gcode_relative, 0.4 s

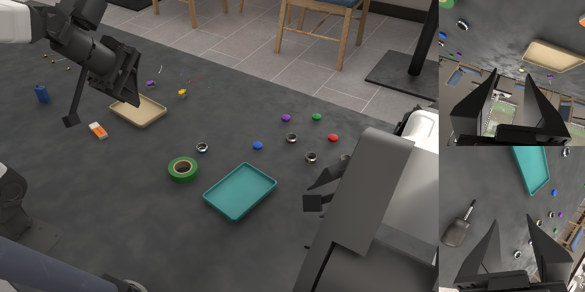R 271 -217 97, 31 53 -79, 47 64 61, 45. L 365 225 114, 57 -28 -78, 25 95 -16, 46. Camera -143 -254 580, 66 34 -67, 43 -90 -4

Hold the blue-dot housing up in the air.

T1 G91 G1 X3.5 Y31.7 Z12.7 A14.8 B24.8 C-6.9 S45.1
T2 G91 G1 X17.6 Y-63.8 Z-14.2 A3.9 B2.5 C-1.6 S46.1
